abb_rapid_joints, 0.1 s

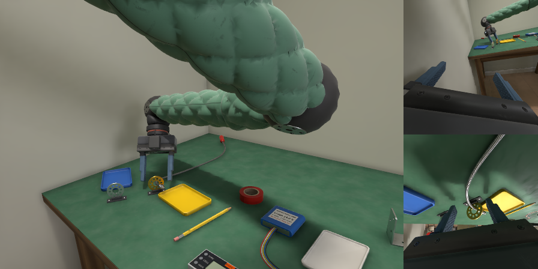R joints 37 52 -52 89 82 -105 44, 649 -425 835, -51 13 -85, -25 -97 0, 68. L joints -28 56 -29 132 50 12 131, 408 173 909, 69 -72 -7, -68 -60 -43, 110. Torso joints 824. Camera -65 -431 1171, 94 -18 -29, -20 -98 -5
T_ROB_R: MoveAbsJ [36.7,52.4,-51.7,88.8,81.9,-105.3,43.8], vmax, fine, tool0;
T_ROB_R: g_MoveTo 67.7;
T_ROB_L: MoveAbsJ [-28.4,56.5,-28.8,131.8,49.9,11.5,130.6], vmax, fine, tool0;
T_ROB_L: g_MoveTo 110.0;
Set_torso [823.6];

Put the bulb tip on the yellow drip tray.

T_ROB_R: MoveAbsJ [36.4,53.5,-52.8,92.0,79.4,-104.9,40.2], vmax, fine, tool0;
T_ROB_R: g_MoveTo 68.2;
